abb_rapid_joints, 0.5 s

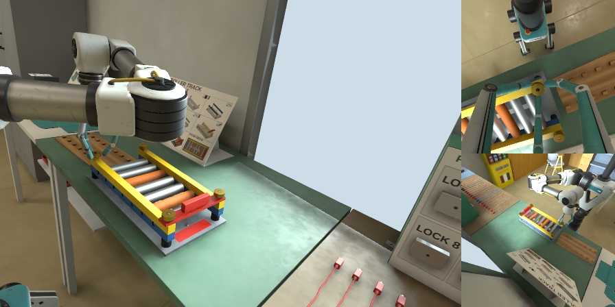R joints 95 31 -80 121 -85 99 -138, 365 -28 92, 0 0 -100, 67 74 0, 34, tips 0 -23 199, 20 12 200, -20 12 199. Torso joints 284. Base. Camera 195 -814 453, 62 68 -38, 77 -61 16
MoveAbsJ [95.0,31.5,-79.6,120.6,-85.3,99.0,-138.2], vmax, fine, tool0;
g_MoveTo 34.2;
Set_thumb [0.0,-23.5,199.0];
Set_index [20.4,11.5,199.9];
Set_middle [-20.3,11.9,199.2];
Set_torso [284.4];
Set_base [0.0,0.0,0.0];

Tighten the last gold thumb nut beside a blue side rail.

MoveAbsJ [94.0,31.2,-79.0,120.7,-86.2,99.8,-159.7], vmax, fine, tool0;
g_MoveTo 24.2;
Set_thumb [0.0,-21.7,199.1];
Set_index [18.2,10.8,199.4];
Set_middle [-13.1,8.2,199.2];
